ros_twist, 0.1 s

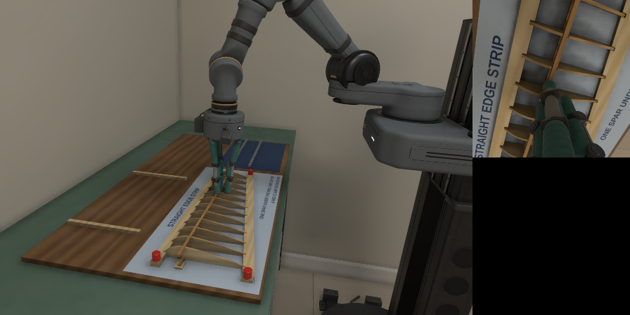R 517 149 848, 0 2 -100, -50 -87 -2, 17. Base. Camera 331 940 1224, 18 -92 -34, -98 -20 4

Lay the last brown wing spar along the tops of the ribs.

twist: {linear: {x: -0.003, y: 0.004, z: 0.002}, angular: {x: 0.00, y: 0.00, z: 0.00}}
gripper: {position: 0.017}
cmd_vel: {linear: {x: 0.000, y: 0.000}, angular: {z: 0.00}}
